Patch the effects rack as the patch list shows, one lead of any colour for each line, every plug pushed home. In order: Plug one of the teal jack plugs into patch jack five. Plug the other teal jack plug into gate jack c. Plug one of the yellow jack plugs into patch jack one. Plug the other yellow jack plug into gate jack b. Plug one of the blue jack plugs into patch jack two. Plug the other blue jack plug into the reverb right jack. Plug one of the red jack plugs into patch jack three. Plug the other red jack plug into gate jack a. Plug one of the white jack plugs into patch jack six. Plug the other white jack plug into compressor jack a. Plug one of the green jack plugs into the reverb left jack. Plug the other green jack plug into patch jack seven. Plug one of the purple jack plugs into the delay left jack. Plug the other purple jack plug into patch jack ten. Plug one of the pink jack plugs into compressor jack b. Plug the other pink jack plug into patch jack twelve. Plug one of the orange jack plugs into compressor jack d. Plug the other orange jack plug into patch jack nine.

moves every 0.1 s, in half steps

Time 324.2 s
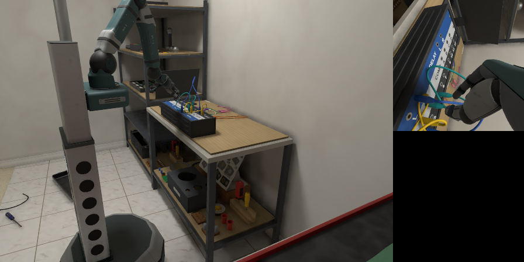C521 R477584627565576502500497600007t515531625i516562626m506544574e433460580

R442440498485490514500
R429462492483492520500
R443472480488508532500
R466470468493530540500
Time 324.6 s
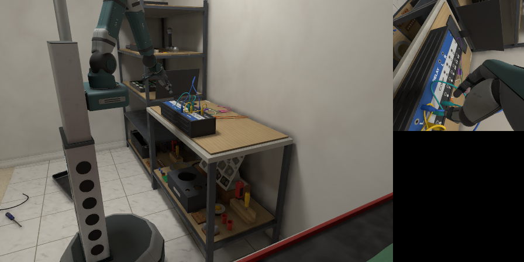C521 R465576623551586495501506600013t515527625i516566626m506544574e419449567

R488468460500546544500
R501468456504554541500
R508470454502556539500
R511470453503558537500
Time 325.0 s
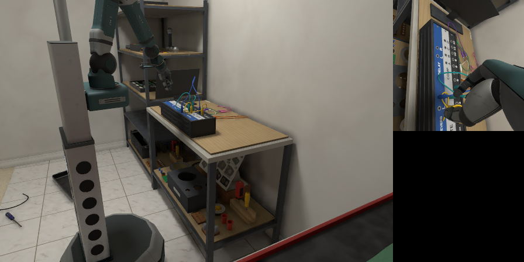C521 R463570614519597483535509593013t515527625i516566626m506544574e413445556

R511470453504558535500
R511472453502560534500
R510472451502560532500
R510476457502554528500
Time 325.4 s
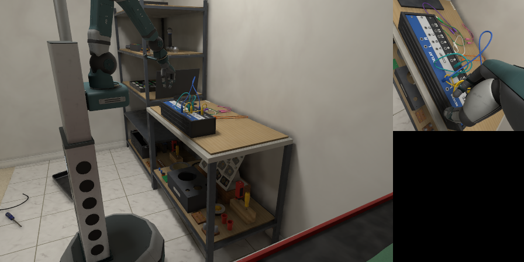C521 R464564605489598484568519571013t515527625i516566626m506544574e408444549

R507486473501532515500
hold
R503500497
hold
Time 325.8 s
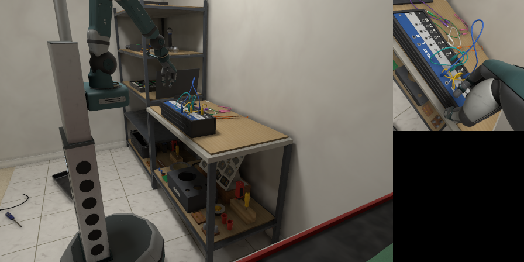C521 R464563603483597485573522565013t515527625i516566626m506544574e407444547

R501500498500500500500
B500500496
B500500489
B500500481
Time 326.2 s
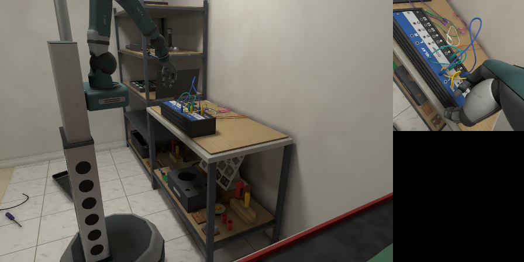C521 R465563601483597485574522563013t515527625i516566626m506544574e407444547

B500500474
R502500499 B500500467
B500500461
B500500454
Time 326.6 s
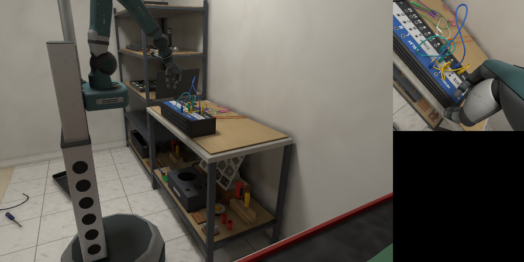C521 R472563593482597487580522556013t515527625i516566626m506544574e408444545

B500500448
B500500442
B500500438
B500500433
